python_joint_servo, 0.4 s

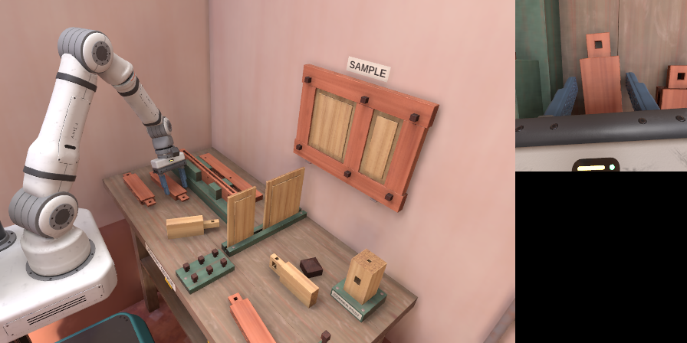R joints -31 27 121 -27 43 135, 455 152 809, 5 -34 -94, -99 -13 0, 63. Torso joints 403. Base. Camera 88 -809 1503, 52 68 -52, 81 -58 5
arm.servo_j([-0.533, 0.474, 2.106, -0.476, 0.756, 2.353])
arm.gripper.move(0.063)
torso.move(0.403)
base.move(0.000, 0.000, 0.000)

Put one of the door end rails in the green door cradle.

arm.servo_j([-0.526, 0.494, 2.115, -0.494, 0.725, 2.369])
